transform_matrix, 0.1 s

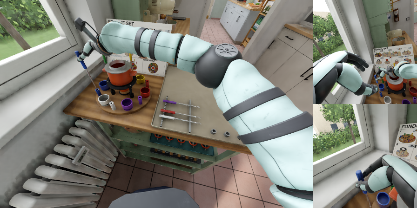R 627 236 225, -17 82 -55, 98 19 -2, 2, tips 13 28 105, 14 49 106, 5 37 57. L 396 226 486, 36 -42 -83, -92 -33 -23, 45, tips 12 -10 104, 20 -67 105, 6 -68 105. Base. Head -6 36. Camera 199 -8 424, 64 -9 -76, -11 -99 3
right matrix: -0.086 0.982 -0.169 0.627 0.539 0.189 0.821 0.236 0.838 -0.021 -0.545 0.225; gripper: 0.002; thumb: 0.013 0.028 0.105; index: 0.014 0.049 0.106; middle: 0.005 0.037 0.057
left matrix: 0.177 -0.917 0.358 0.396 -0.847 -0.327 -0.418 0.226 0.501 -0.229 -0.835 0.486; gripper: 0.045; thumb: 0.012 -0.010 0.104; index: 0.020 -0.067 0.105; middle: 0.006 -0.068 0.105
base: 0.000 0.000 0.000
head: -0.111 0.634

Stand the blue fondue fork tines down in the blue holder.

right matrix: -0.086 0.982 -0.169 0.627 0.539 0.189 0.821 0.235 0.838 -0.020 -0.545 0.221; gripper: 0.000; thumb: 0.014 0.035 0.103; index: 0.015 0.043 0.104
left matrix: 0.178 -0.917 0.357 0.396 -0.848 -0.327 -0.418 0.226 0.500 -0.228 -0.836 0.486
